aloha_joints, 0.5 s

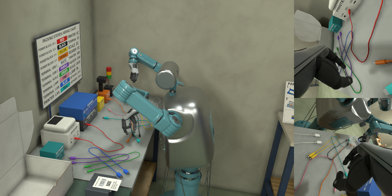R joints 121 67 -75 74 -49 114 82, 491 -397 198, 23 12 -97, -50 87 -1, 12, tips 18 28 107, 17 66 108, 7 44 74. L joints 146 14 -107 132 113 -106 136, 358 158 101, -27 34 -90, -78 -62 -1, 16, tips 15 -25 124, 15 -68 126, 7 -43 74. Torso joints 144. Base. Camera -11 1639 974, 17 -90 -40, -98 -20 4
[2.551, 0.240, -1.872, 2.301, 1.964, -1.847, 2.366, 0.16, 0.015, -0.025, 0.124, 0.015, -0.068, 0.126, 0.007, -0.043, 0.074, 2.105, 1.163, -1.306, 1.289, -0.860, 1.981, 1.426, 0.13, 0.018, 0.028, 0.107, 0.017, 0.066, 0.108, 0.007, 0.044, 0.074, 0.144, 0.000, 0.000, 0.000]

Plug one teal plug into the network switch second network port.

[2.290, -0.156, -1.868, 2.037, 2.019, -2.007, 2.361, 0.17, 0.015, -0.026, 0.125, 0.015, -0.069, 0.126, 0.007, -0.043, 0.074, 2.109, 1.165, -1.304, 1.291, -0.857, 1.984, 1.430, 0.13, 0.018, 0.028, 0.107, 0.017, 0.067, 0.107, 0.007, 0.044, 0.074, 0.143, 0.000, 0.000, 0.000]
